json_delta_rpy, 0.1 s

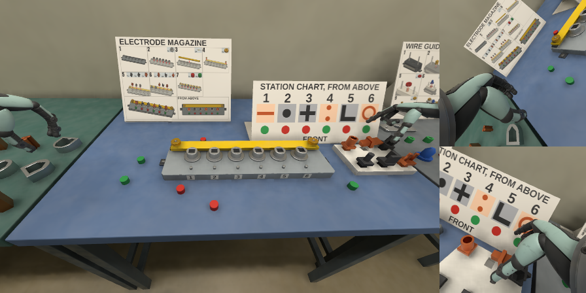R 661 -514 83, 3 40 -91, 100 -5 1, 60, tips 12 -10 103, 13 89 104, 5 37 63. L 563 341 137, 0 0 -100, -98 21 0, 35, tips 13 -15 105, 17 -63 106, 4 -63 105. Base. Head -3 18. Camera 294 -5 341, 76 -5 -65, -5 -100 2

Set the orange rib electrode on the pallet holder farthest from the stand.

{"right": {"position": {"x": -0.8, "y": -0.4, "z": -0.6}, "grip": 0.63, "thumb": {"thumb_x": 0.0, "thumb_y": 5.0, "thumb_z": 1.0}, "index": {"index_x": 0.0, "index_y": -9.0, "index_z": 0.0}}}
